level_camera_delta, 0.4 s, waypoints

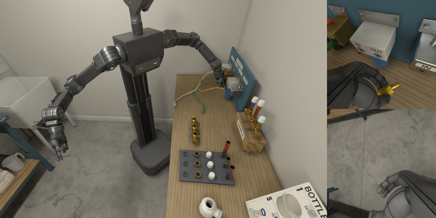R -510 606 380, 52 32 -79, -48 88 4, 33, tips 13 16 104, 20 62 105, 6 62 105, -8 34 56, -18 33 50. L 436 718 1050, -6 83 -56, -64 -46 -61, 12, tips 14 -29 103, 21 -53 105, 7 -54 105, -9 -36 47, -18 -35 43. Base. Camera 1723, -3 66 75, 100 5 0

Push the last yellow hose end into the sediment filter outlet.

R500500500500500500501t500499500i500501500m500500500r499500500l500500500 L507493536492457515488t506471485i497515494m498515493r500501500l500500500
